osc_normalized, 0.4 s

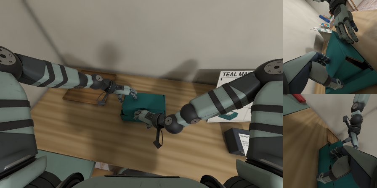R 354 1 91, 12 17 -98, 56 80 21, 66, tips 13 0 105, 18 79 105, 3 79 105, -9 78 102. L 480 80 110, 3 -19 -98, -17 97 -19, 68, tips 12 2 105, 15 -80 105, 3 -78 105, -10 -79 102. Base. Head 1 54. Camera 128 2 646, 59 1 -81, 2 -100 0

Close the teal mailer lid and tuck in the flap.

[-0.019, 0.006, 0.001, 0.003, -0.010, -0.010, -0.65, 0.000, 0.000, 0.000, 0.000, 0.000, 0.000, 0.000, 0.000, 0.000, -0.004, 0.006, 0.000, -0.018, 0.004, -0.036, 0.000, 0.000, 0.000, -0.68, 0.000, 0.000, 0.000, 0.000, 0.000, 0.000, 0.000, 0.000, 0.000, 0.000, 0.000, 0.000, 0.000, 0.000, 0.000, 0.000, 0.000]
